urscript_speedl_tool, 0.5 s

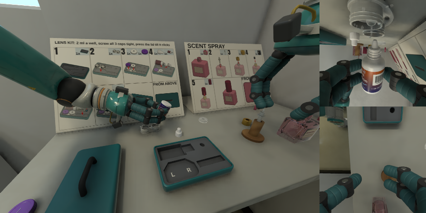R 228 86 181, 0 100 -1, -30 1 95, 32, tips 0 -25 145, 12 24 147, -12 24 147. L 3 150 283, 96 27 11, -11 0 99, 26, tips 0 22 145, 12 -21 146, -12 -21 146. Base. Head -14 26. Camera 216, 0 44 90, 100 0 0

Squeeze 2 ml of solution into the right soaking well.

speedl(in_tool([0.000, 0.000, 0.000, 0.00, 0.00, 0.00]), a=5) # right
rq_move(190) # right
set_thumb([0.000, 0.000, 0.000]) # right
set_index([0.000, 0.000, 0.000]) # right
set_middle([0.000, 0.000, 0.000]) # right
speedl(in_tool([0.000, 0.000, 0.000, 0.00, 0.00, 0.00]), a=5) # left
rq_move(232) # left
set_thumb([0.000, 0.000, 0.000]) # left
set_index([0.000, 0.000, 0.000]) # left
set_middle([0.000, 0.000, 0.000]) # left
set_base([0.000, 0.000, 0.000])
set_head([0.00, 0.00])
